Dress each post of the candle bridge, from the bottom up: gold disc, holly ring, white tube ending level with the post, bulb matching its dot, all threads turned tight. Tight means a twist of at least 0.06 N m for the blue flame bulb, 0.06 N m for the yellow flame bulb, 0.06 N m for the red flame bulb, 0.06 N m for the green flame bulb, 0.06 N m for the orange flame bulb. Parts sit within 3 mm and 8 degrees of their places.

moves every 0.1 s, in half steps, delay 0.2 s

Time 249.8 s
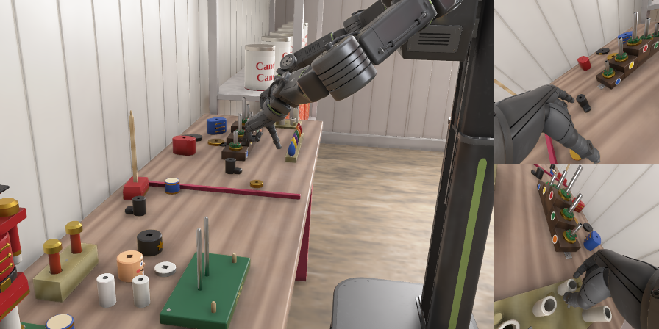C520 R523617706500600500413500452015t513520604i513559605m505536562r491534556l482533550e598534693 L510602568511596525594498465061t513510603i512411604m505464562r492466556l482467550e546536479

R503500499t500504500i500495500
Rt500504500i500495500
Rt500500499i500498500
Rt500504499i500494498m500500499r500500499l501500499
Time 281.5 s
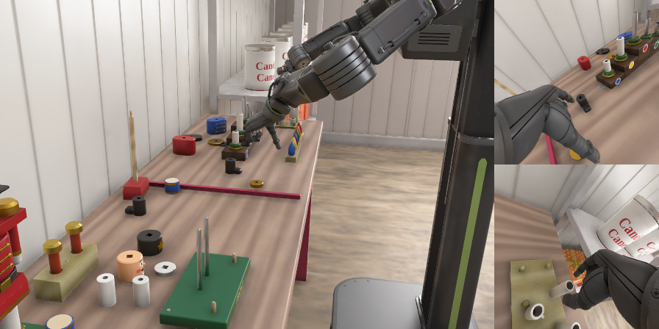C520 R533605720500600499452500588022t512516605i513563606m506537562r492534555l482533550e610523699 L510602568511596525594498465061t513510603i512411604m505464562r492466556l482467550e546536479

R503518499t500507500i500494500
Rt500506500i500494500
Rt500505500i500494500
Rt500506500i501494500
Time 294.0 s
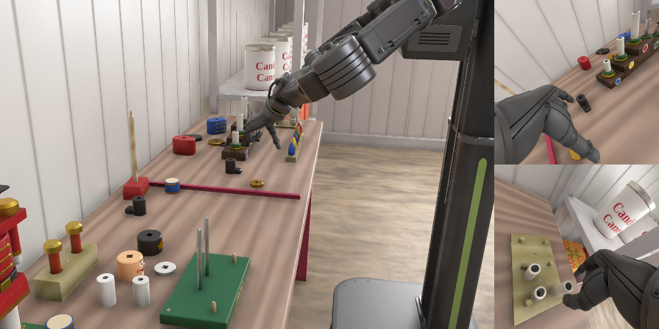C520 R548608717501600500452501588022t512516605i513564606m505537562r492534555l482533550e620518701 L510602568511596525594498465061t513510603i512411604m505464562r492466556l482467550e546536479

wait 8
R501498498
hold
hold
hold
hold
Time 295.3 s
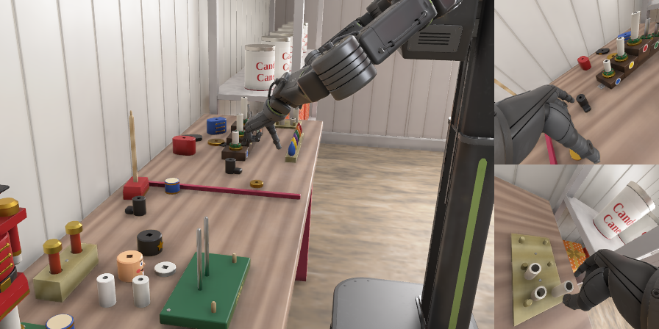C520 R548609717500600500451500587022t512516605i513564606m505537562r492534555l482533550e620518701 L510602568511596525594498465061t513510603i512411604m505464562r492466556l482467550e546536479

hold
R501512498t500503500i500496500
R501524498500502500500t500505500i500494500
R501528498t500505500
R503520499t500505500i500494500
Rt500504500i500494500
R503502499t500504500i500494500
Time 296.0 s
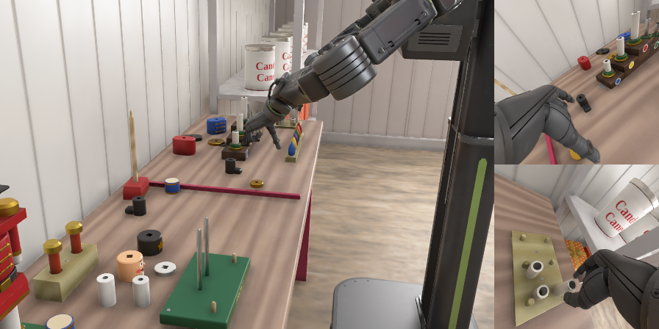C520 R548612716500600500452500588015t512520605i513559606m505537562r492534555l482533550e619521700 L510602568511596525594498465061t513510603i512411604m505464562r492466556l482467550e546536479

Rt500504500i500493500
Rt500502500i500497500
Rt501504499i501494498r500500499
Rt501506498i501493497m500500498r500500498l500500498
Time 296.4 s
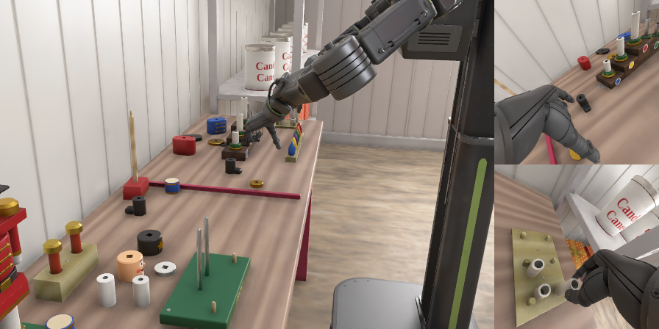C520 R548613716500600500452500588009t512523605i513553606m505537562r492534555l482533550e619521700 L510602568511596525594498465061t513510603i512411604m505464562r492466556l482467550e546536479

Rt501509498i501492498r500500497
Rm500500497
R501496498t500508498m500500497r500500498l501500498
R501492498i501492498r500500498
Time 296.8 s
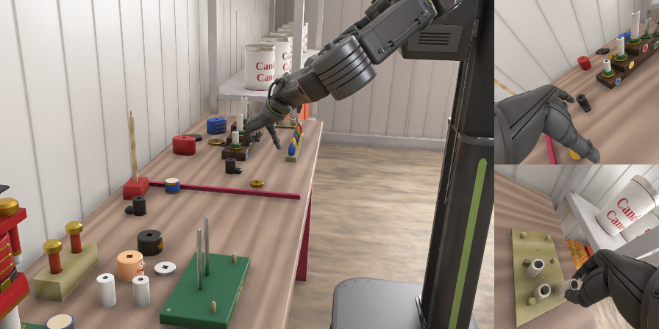C520 R548613717500600500452500588009t513523605i513552605m505537561r492534554l482533549e619521700 L510602568511596525594498465061t513510603i512411604m505464562r492466556l482467550e546536479

R501484498m500500497l501500498
R501472498
R501464498
R501462498r500501499l500501499
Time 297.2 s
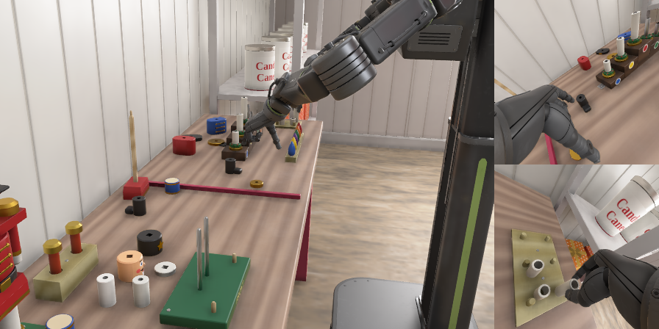C520 R548612717500600500452500588008t512524604i513552606m505537557r492533551l483533546e619520700 L510602568511596525594498465061t513510603i512411604m505464562r492466556l482467550e546536479

R503472499
hold
hold
hold
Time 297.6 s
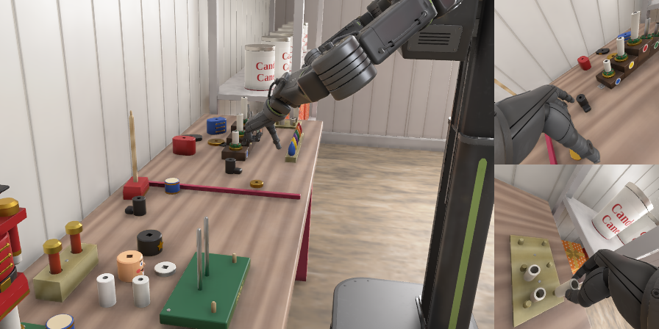C520 R548607716500600500452500588008t512524604i513552606m505537556r492534550l482534545e621517701 L510602568511596525594498465061t513510603i512411604m505464562r492466556l482467550e546536479

hold
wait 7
R488488484500494500500
R473478466500490500500
R450464442500480500500e481500500
